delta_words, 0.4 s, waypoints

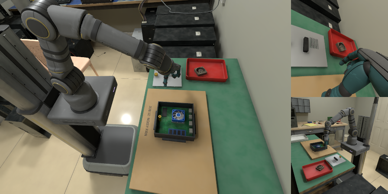R 67 468 447, 0 100 -1, 78 1 63, 47, tips 13 -2 104, 12 80 105, 5 36 62. Base. Camera 574, -9 79 61, 99 11 0

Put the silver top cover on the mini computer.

R left 11 down 24 away 118 tipaway 1 ccw 39 open 1t500501500i500500500m500500500 B500500500
